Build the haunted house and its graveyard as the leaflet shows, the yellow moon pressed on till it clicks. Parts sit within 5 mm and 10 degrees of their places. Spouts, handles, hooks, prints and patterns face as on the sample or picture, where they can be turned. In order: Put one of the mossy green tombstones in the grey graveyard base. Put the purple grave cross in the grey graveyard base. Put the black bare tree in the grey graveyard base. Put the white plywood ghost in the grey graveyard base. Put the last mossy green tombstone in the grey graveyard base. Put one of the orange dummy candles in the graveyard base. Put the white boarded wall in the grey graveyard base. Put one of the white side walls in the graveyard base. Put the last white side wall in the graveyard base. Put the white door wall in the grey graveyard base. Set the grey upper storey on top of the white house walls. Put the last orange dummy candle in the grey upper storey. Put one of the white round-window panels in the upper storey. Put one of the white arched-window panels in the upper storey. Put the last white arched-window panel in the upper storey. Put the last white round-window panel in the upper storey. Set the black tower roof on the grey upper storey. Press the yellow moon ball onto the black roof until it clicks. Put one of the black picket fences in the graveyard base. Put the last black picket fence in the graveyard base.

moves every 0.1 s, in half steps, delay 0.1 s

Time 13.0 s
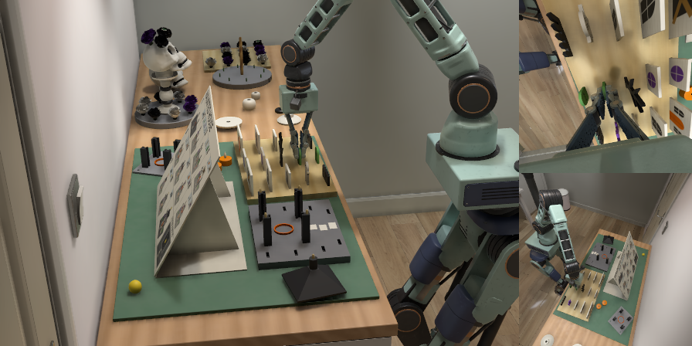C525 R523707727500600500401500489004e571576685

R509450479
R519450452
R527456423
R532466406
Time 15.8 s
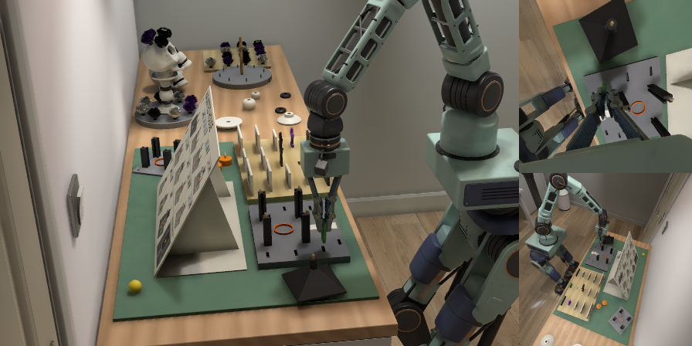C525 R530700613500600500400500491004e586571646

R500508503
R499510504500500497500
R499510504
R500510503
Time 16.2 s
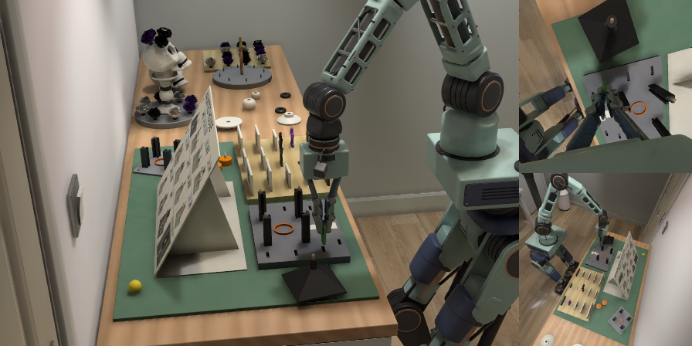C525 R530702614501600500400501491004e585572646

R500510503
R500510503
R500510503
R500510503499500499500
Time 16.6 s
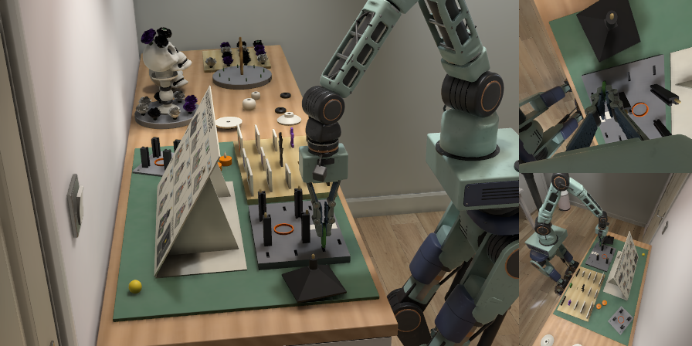C525 R530705615501600500400501491004e584572645

R500510503
R499510501
R500510500
R501510499
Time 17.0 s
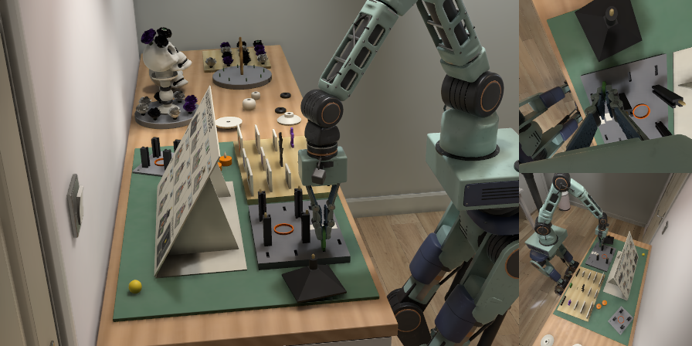C525 R529706615501600499400501491004e582573645

R501514501
R501516501
R501514501
R501514501
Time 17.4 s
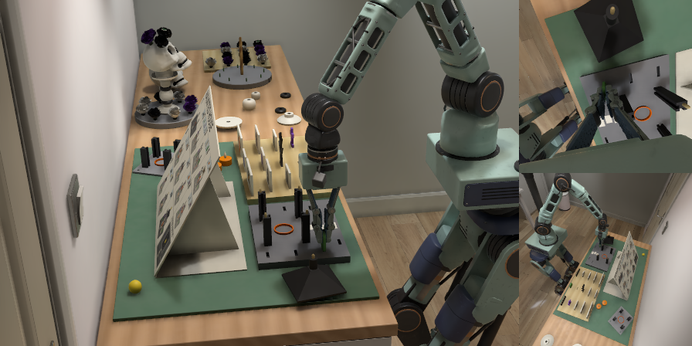C525 R530709615501600499400501492004e581574644

R500514503
R500518503
R500522503
R500502500
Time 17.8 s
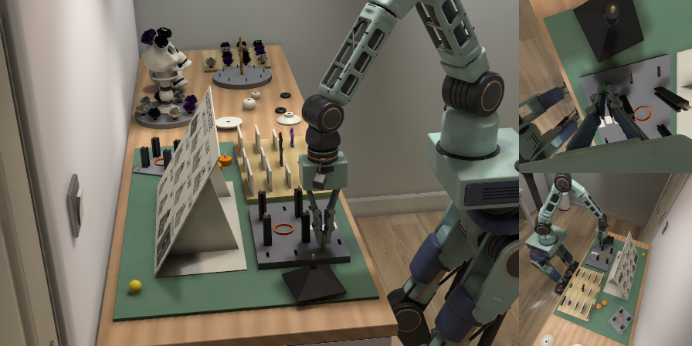C525 R530709615501600499400501491004e581574643

hold
hold
hold
hold
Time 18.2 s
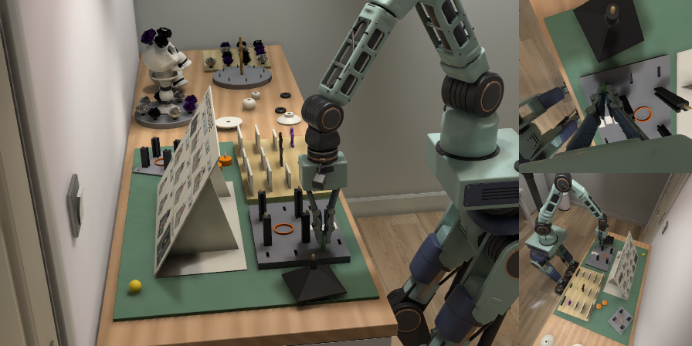C525 R530709615501600499400501491004e581574644

hold
R501502501
R501506501
R501508501
R501512501
R501516501
R501520501
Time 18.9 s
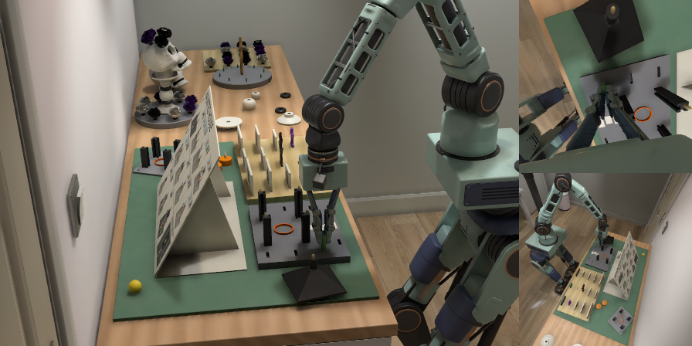C525 R530709615501600499400501491004e581574643

R501524501
R503526503
R501528504
hold
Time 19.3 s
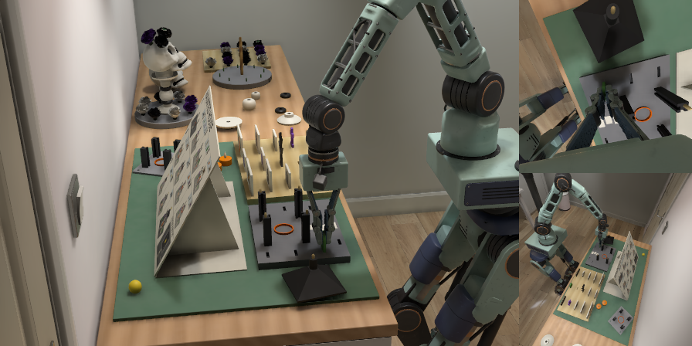C525 R530709615501600499400501491004e581574643

R499502499500500500500
hold
hold
R497502500
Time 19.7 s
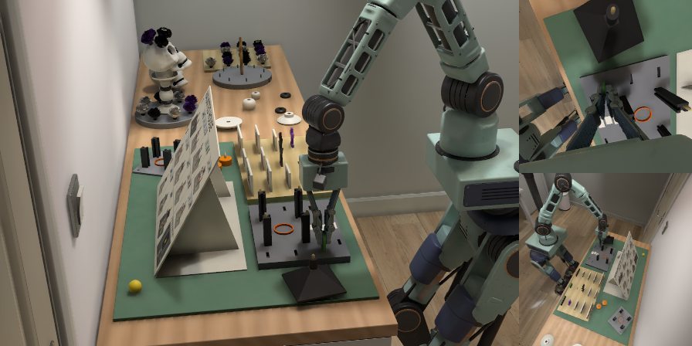C525 R530709614501600499400501491004e581574643

hold
hold
R497496500
R497490500
R499484499
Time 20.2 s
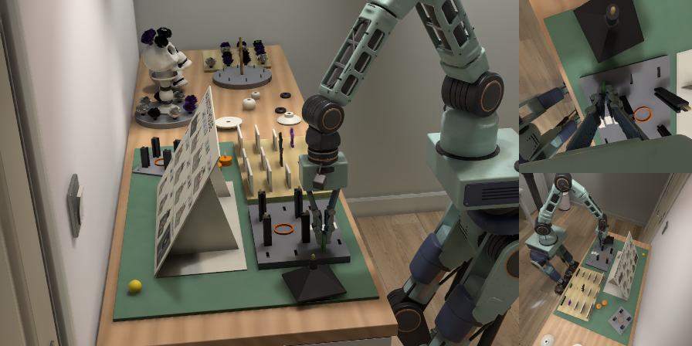C525 R530709614501600499400501491004e582574644

R499482499
R499488499
hold
hold
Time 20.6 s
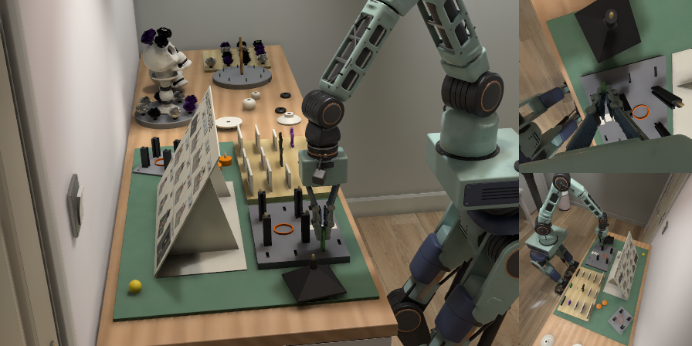C525 R529706614501600499400500491004e583573644

hold
R501502501
R503504503
R504506504500502500500
R503508503
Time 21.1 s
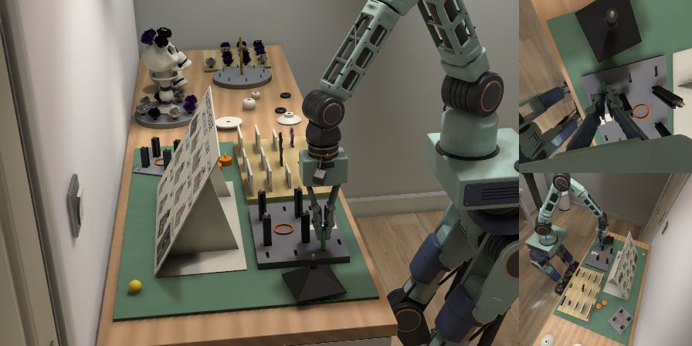C525 R530706615500600499400500492004e583573644

R501510501
R500514503
R500514503
R500512503
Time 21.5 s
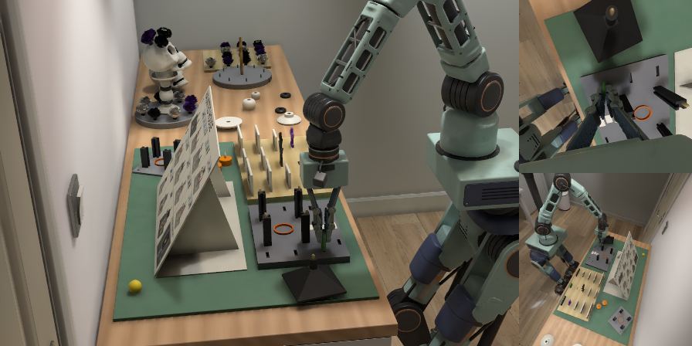C525 R530708615500600499400500492004e582574644

R501512501
R501512501
R500516503
R500520503
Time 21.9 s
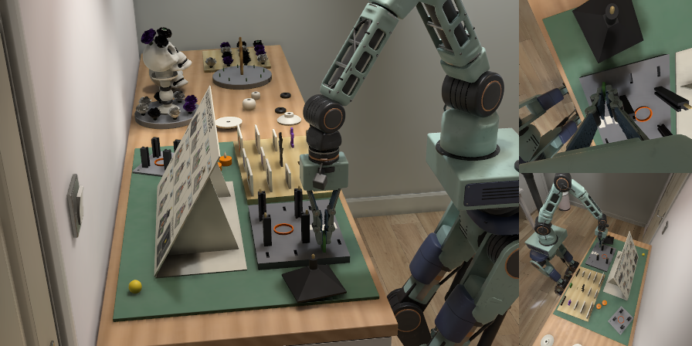C525 R530709615500600499400500492004e581574643

R499502499500500500500
R500502500
hold
hold
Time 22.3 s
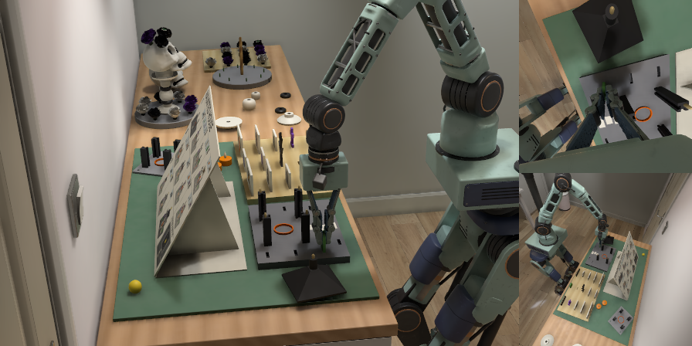C525 R530709615500600499400500492004e582574643

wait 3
R500504503
R500506503
R500510503
R500514503501500499500
R500518503
R500522503
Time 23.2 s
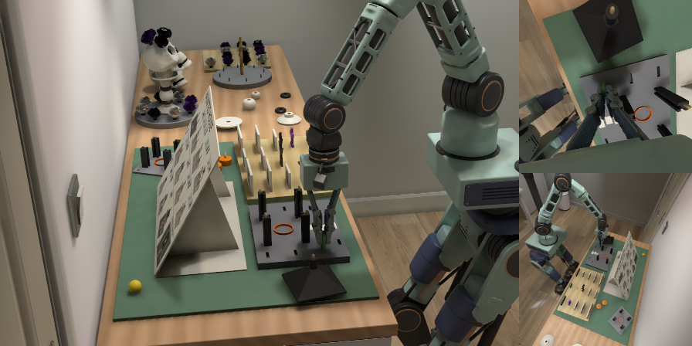C525 R530709615500600499400500492004e581574643

R501526504
R501528504
R497502500
R500502500
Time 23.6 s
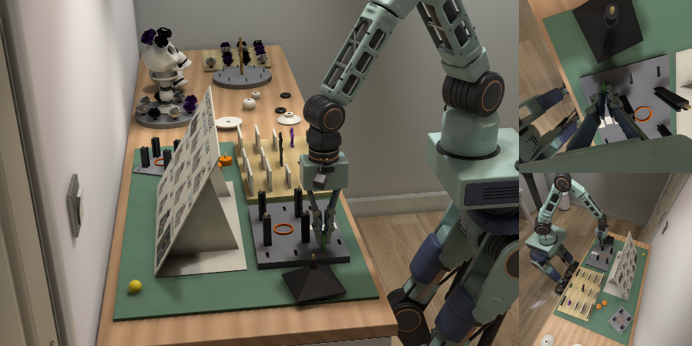C525 R530709615500600499400500492004e581574643

hold
hold
hold
hold
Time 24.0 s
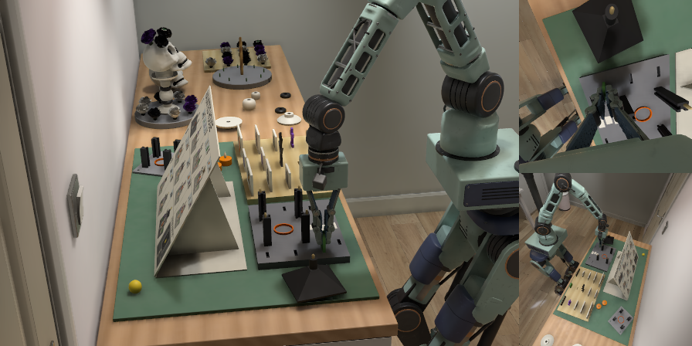C525 R529709615500600499400500492004e582574643

R503496503
R503490503
R501484501
R497482500
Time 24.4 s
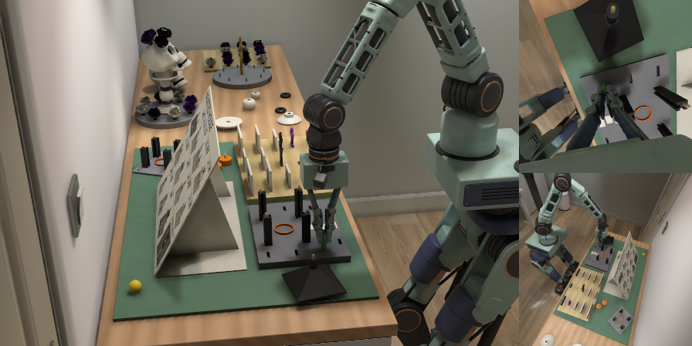C525 R530707615501600499400500492004e583573644

hold
R500496500
hold
hold
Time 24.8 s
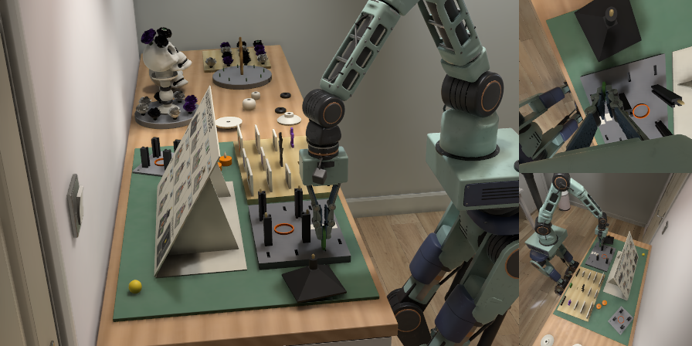C525 R530706615501600499400500492004e583573644

hold
R500502500499498501500
R503504500
R503508500
R500510500
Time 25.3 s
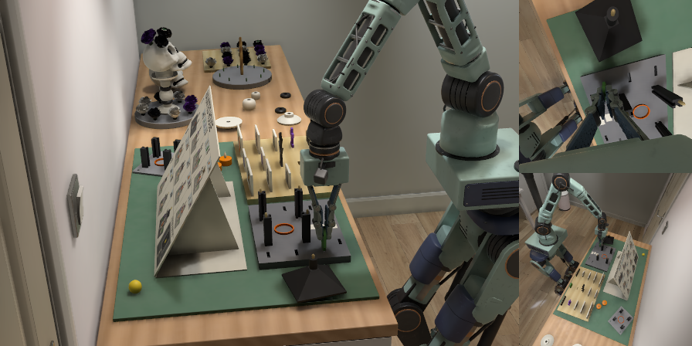C525 R530707615500600499400500491004e583573644

R500510500
R501510501
R501512501
R501514501
